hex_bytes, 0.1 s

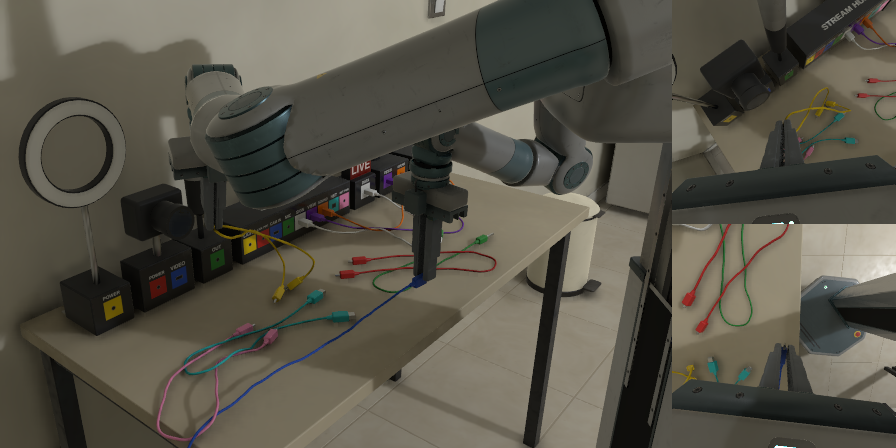R 154 569 1066, 0 100 0, 67 0 -75, 11. L -207 465 1052, -13 93 34, 93 0 36, 3. Base. Camera 1425, 0 41 91, 100 0 0

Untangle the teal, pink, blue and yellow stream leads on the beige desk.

800800800800800800EF277975786480183180EF74800800800
